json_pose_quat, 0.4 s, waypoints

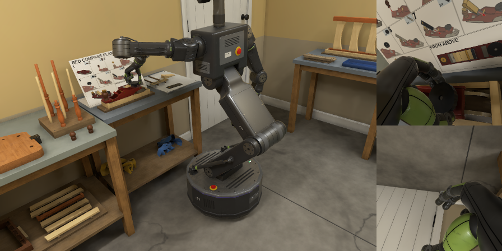R 181 -361 435, 81 -59 4, 15 13 -98, 70, tips 15 5 124, 24 89 125, 6 90 126, -10 40 66, -22 39 60. L 448 311 863, -1 1 -100, -87 -49 0, 46, tips 16 -16 124, 25 -77 125, 7 -78 125, -10 -40 61, -21 -40 55. Base. Camera -1034 1173 1443, 67 -57 -48, -68 -73 -7
{"right": {"position": [0.181, -0.361, 0.435], "rotation": [0.389, -0.251, 0.645, -0.608], "gripper": 0.070, "thumb": [0.015, 0.005, 0.124], "index": [0.024, 0.089, 0.125], "middle": [0.006, 0.090, 0.126], "ring": [-0.010, 0.040, 0.066], "little": [-0.022, 0.039, 0.060]}, "left": {"position": [0.448, 0.311, 0.863], "rotation": [0.001, -0.864, 0.504, 0.006], "gripper": 0.046, "thumb": [0.016, -0.016, 0.124], "index": [0.025, -0.077, 0.125], "middle": [0.007, -0.078, 0.125], "ring": [-0.010, -0.040, 0.061], "little": [-0.021, -0.040, 0.055]}, "base": [0.000, 0.000, 0.000]}

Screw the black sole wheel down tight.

{"right": {"position": [0.181, -0.362, 0.434], "rotation": [0.389, -0.250, 0.644, -0.609], "thumb": [0.015, 0.004, 0.125], "index": [0.024, 0.089, 0.126], "little": [-0.021, 0.039, 0.060]}, "left": {"position": [0.444, 0.312, 0.861], "rotation": [-0.007, -0.622, 0.783, 0.007], "gripper": 0.032, "thumb": [0.017, -0.044, 0.117], "index": [0.023, -0.061, 0.123], "middle": [0.006, -0.061, 0.121], "ring": [-0.010, -0.041, 0.057], "little": [-0.021, -0.041, 0.052]}}
